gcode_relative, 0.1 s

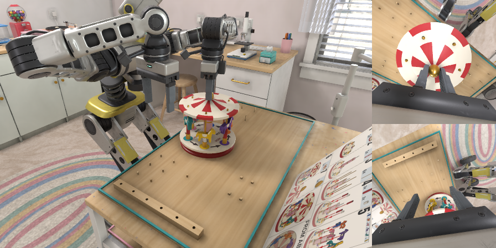R 385 -270 241, 0 0 -100, -99 13 0, 76. L 423 -55 199, 0 0 -100, -35 94 0, 27. Base. Camera 793 -739 527, -49 72 -50, 83 56 0

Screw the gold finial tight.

T2 G91 G1 X0.0 Y0.0 Z0.0 A0.0 B0.0 C-12.1 S18.4
